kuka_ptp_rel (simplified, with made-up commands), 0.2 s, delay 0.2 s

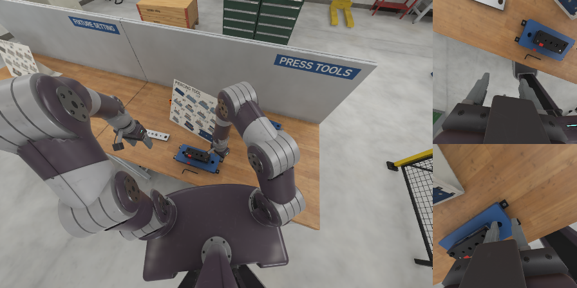R joints -23 37 30 104 -1 8 72, 368 -55 101, 2 0 -100, -74 -67 -1, 29. L joints 20 3 23 113 0 41 -34, 359 296 314, 1 0 -100, -25 -97 0, 66. Torso joints 858. Base. Camera 9 -4 867, 50 -5 -86, -9 -100 0

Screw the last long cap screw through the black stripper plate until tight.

R: PTP_REL {A1 8.24, A2 -1.55, A3 1.28, A4 2.44, A5 -4.83, A6 -2.55, A7 -21.75}
L: PTP_REL {A1 0.01, A2 0.85, A3 -2.09, A4 1.24, A5 0.00, A6 -0.01, A7 -0.01}
SET_torso({t1 -1.9})
